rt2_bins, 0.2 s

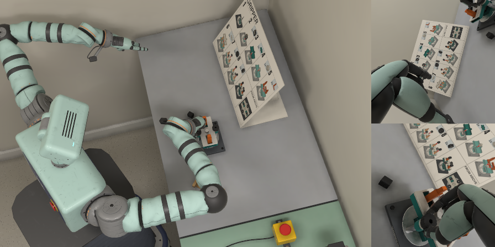R 497 -63 90, 0 1 -100, 100 9 0, 8, tips 3 24 103, 15 51 105, 5 38 53. L 478 302 223, 45 8 -89, -63 73 -26, 61, tips 13 11 103, 13 -89 104, 5 -37 63. Base. Camera 74 -784 1838, 21 40 -89, 81 -59 -7

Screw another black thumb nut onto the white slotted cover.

0 128 128 128 127 129 120 255 128 128 128 128 128 128 128 128 128 128 128 128 128 128 128 63 128 128 128 128 128 128 128 128 128 128 128 128
